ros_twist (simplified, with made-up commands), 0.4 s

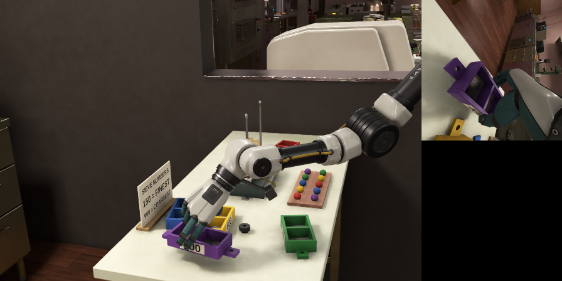R 614 -441 823, 21 -49 -85, 87 49 -8, 67, tips 16 6 124, 23 88 125, 7 88 125, -10 43 56, -22 41 51. Base. Camera 1069 455 1375, -47 -83 -31, -86 51 -5

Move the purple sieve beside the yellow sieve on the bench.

twist: {linear: {x: 0.009, y: 0.012, z: -0.076}, angular: {x: 0.01, y: 0.00, z: 0.07}}
gripper: {position: 0.052}
thumb: {thumb_x: 0.000, thumb_y: 0.000, thumb_z: 0.000}
index: {index_x: 0.000, index_y: 0.000, index_z: 0.000}
middle: {middle_x: 0.000, middle_y: 0.000, middle_z: 0.000}
ring: {ring_x: 0.000, ring_y: 0.000, ring_z: 0.000}
little: {little_x: 0.000, little_y: 0.000, little_z: 0.000}
cmd_vel: {linear: {x: 0.000, y: 0.000}, angular: {z: 0.000}}
